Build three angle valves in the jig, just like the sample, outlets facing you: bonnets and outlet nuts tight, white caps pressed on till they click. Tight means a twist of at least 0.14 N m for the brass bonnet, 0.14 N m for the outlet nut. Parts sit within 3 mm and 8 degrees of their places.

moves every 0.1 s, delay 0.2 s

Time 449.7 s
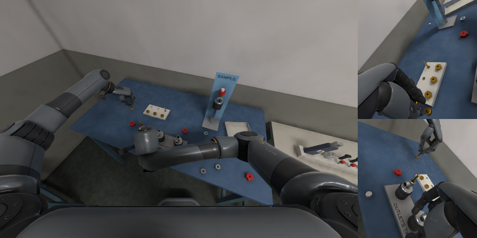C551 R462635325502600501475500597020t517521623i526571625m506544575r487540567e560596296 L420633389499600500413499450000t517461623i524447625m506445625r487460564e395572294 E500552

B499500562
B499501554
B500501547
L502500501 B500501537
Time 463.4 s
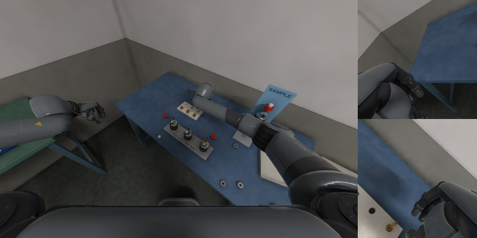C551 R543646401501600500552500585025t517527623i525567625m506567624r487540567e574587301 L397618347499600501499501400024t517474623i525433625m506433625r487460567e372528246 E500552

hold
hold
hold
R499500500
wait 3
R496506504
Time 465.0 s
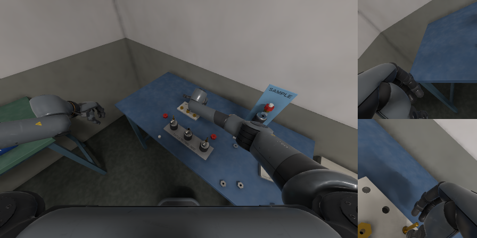C551 R538658406502600499552500585025t517527623i525567625m506567624r487540567e561588303 L397618347499600501499501400024t517474623i525433625m506433625r487460567e373528246 E500552

hold
R500500499t500503500i500497500m500497500
R501500499501500501500t500505500i499495500m500495500
Ri499495500m500495500
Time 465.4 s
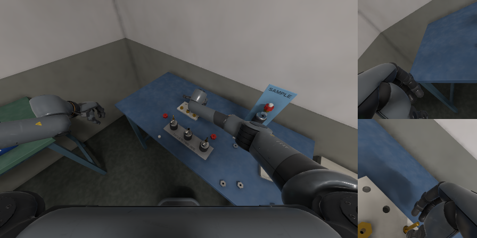C551 R538658406502600500552499585024t517527623i525567625m506567624r487540567e560589303 L397618347499600501499501400024t517474623i525433625m506433625r487460567e372528246 E500552

Rt500504500i499494500m500495500
Rt500504500i499494500m500495500
Rt500504500i499494500m500495500
Rt500504500i499494500m500495500
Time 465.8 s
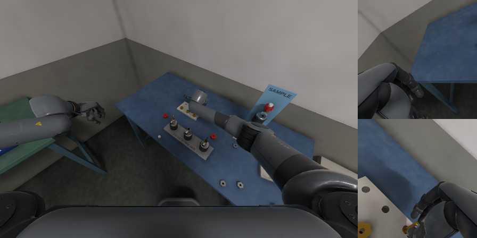C551 R538658406501600501552499585013t517532623i525561625m506561625r487540567e562589303 L397617347499600501499501400024t517474623i525433625m506433625r487460567e372528246 E500552

Rt500504500i499494500m500495500
Rt500504500i500495500m500495500
Rt500504500m500495500
Ri500498499
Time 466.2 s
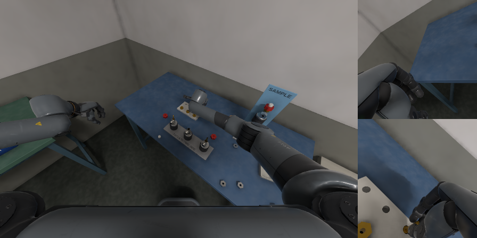C551 R538658405501600501552499585002t517536624i524554625m506555625r487540567e562589303 L397618347499600501499501400024t517474623i525433625m506433625r487460567e373528246 E500552

Rt500501499i500497499m500499499r500500499
R500499500t500501499m500500499r500500498
R500492500
R499483498t500502499e512495501
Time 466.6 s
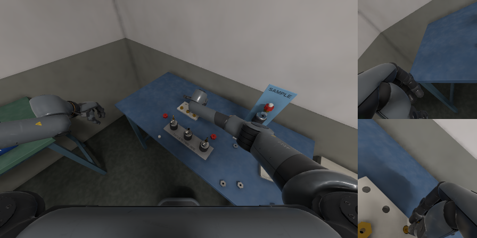C551 R538658405501600501552499585000t517537624i524552625m506553625r487540566e562589303 L397618347499600501499501400024t517474623i525433625m506433625r487460567e372528246 E500552

R496477489501497499500e525496497
R491474477503492498500
R485475463504488497500
R481475453504484496500
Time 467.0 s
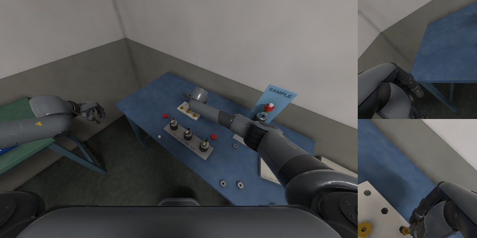C551 R537651402502600502549497587000t517537623i524551625m506553625r487540565e568588302 L397618347500600501499501400024t517474623i525433625m506433625r487460567e373528246 E500552

R478475449504482495500e536501481
R477476448504482495500e531497483
R477476447504482494500e525496485
R477476447504482494500e521496487
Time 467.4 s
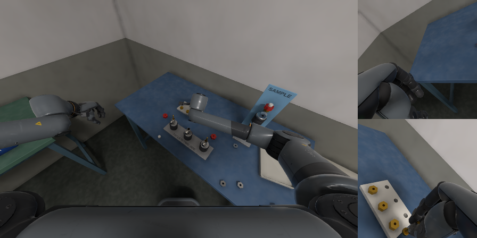C551 R528640383507599511526488596000t517537623i524551625m506553625r487540565e584589294 L397617347499600501499501400024t517474623i525433625m506433625r487460567e372528246 E500552

R477476447504483494500e516496491
R478477449503483493500e511495494
R481485456502485494500e507497496
R485495466502488495500
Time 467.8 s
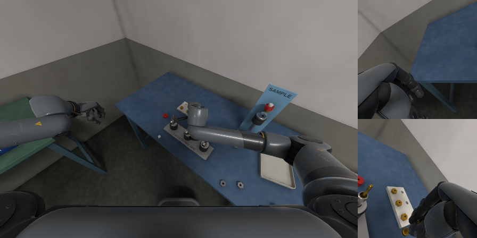C551 R517629360513597520499480598000t517537623i524551625m506553625r487540565e594588288 L397617347499600501499501400024t517474623i525433625m506433625r487460567e372528246 E500552

R491508481
R497516494499498499500
R500513499
R500504500
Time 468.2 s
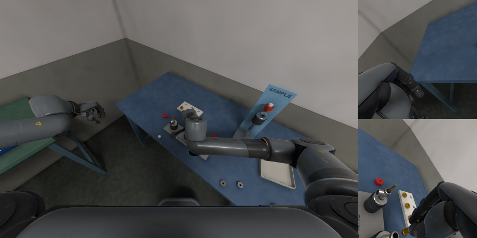C551 R512629349516596524484478596000t517537623i524551625m506553625r487540565e596588286 L397617347499600501499501400024t517474623i525433625m506433625r487460567e373528246 E500552

hold
hold
R500502499503499501500
R501505499505499503500
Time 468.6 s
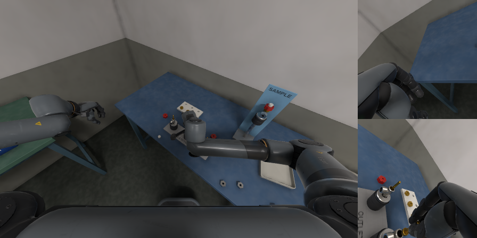C551 R512632348516596523483479596000t517537623i524551625m506553625r487540565e595589286 L397617347499600501499501400024t517474623i525433625m506433625r487460567e372528246 E500552

R502506499506499503500
R502505498506499503500
R501505498503499502500
R500504499
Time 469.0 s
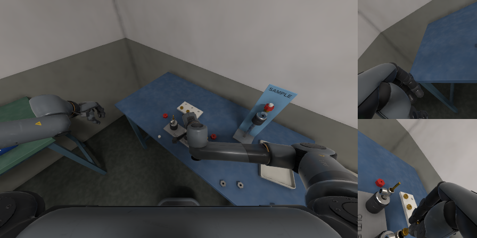C551 R512633348512594531483472594000t517537623i524551625m506553625r487540565e597590283 L397617347499600501499501400024t517474623i525433625m506433625r487460567e372528246 E500552

R499503499
R499502499
R500502499
R500502499
